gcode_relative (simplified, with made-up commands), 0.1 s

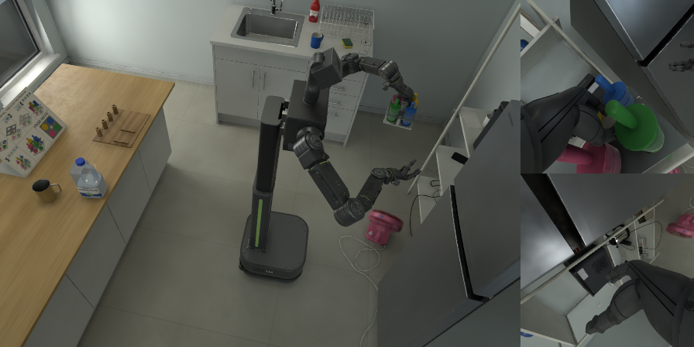R 583 -67 366, 67 53 52, 53 15 -83, 75, tips 12 -5 104, 20 83 105, 5 83 105, -8 34 55, -18 33 50. L 508 207 481, 18 -5 -98, -95 25 -18, 10, tips 13 -23 105, 13 -55 105, 5 -38 53, -9 -36 47, -18 -35 43. Base. Camera 9 -1287 1611, -7 63 -77, 98 17 5

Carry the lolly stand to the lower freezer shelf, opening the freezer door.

T1 G91 G1 X-0.5 Y0.2 Z0.2 A0.0 B0.0 C0.0 S75.6
T2 G91 G1 X-0.5 Y0.2 Z0.2 A0.0 B0.0 C0.0 S0.0
M100 (base) 1.1 0.1 -0.2
